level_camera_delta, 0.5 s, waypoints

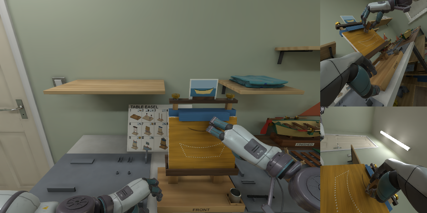R 194 255 441, -15 25 96, -69 -72 8, 18, tips 21 40 152, 33 78 154, 9 78 154. L -34 498 371, 37 85 38, -60 53 -60, 38, tips 22 -29 154, 34 -87 155, 9 -87 155. Base. Head 0 20. Camera 1390, 0 34 94, 100 0 0

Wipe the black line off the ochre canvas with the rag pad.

R450508498500500500485t503531488i497483494m499484493 L500500500500500500499t500500500i500501500m500500500 B500500500 E499500
